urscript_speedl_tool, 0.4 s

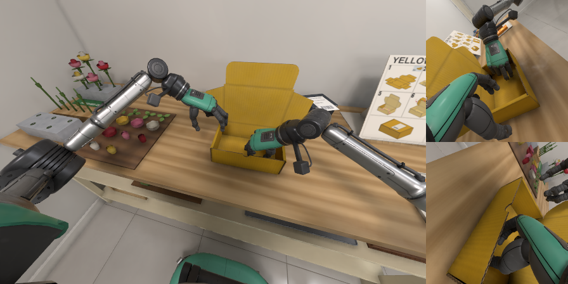R 154 412 323, 18 95 27, -95 10 29, 25, tips 15 26 125, 24 66 126, 6 67 126, -10 40 66, -21 39 59. L -22 316 373, 16 99 1, -98 15 13, 72, tips 15 -3 124, 24 -90 125, 6 -90 125, -10 -40 66, -21 -39 59. Base. Camera 1275, -3 72 69, 100 4 0

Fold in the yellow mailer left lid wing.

speedl(in_tool([0.000, 0.000, 0.000, 0.00, 0.00, 0.00]), a=5) # right
rq_move(161) # right
set_thumb([0.000, 0.000, 0.000]) # right
set_index([-0.001, 0.003, -0.002]) # right
set_middle([0.000, 0.000, 0.000]) # right
set_ring([0.000, 0.000, 0.000]) # right
set_little([0.000, 0.000, 0.000]) # right
speedl(in_tool([-0.057, 0.092, -0.021, 0.46, 0.30, -0.48]), a=5) # left
rq_move(64) # left
set_thumb([0.000, 0.000, 0.000]) # left
set_index([0.000, 0.000, 0.000]) # left
set_middle([0.000, 0.000, 0.000]) # left
set_ring([0.000, 0.000, 0.000]) # left
set_little([-0.001, 0.001, 0.002]) # left
set_base([0.000, 0.000, 0.000])
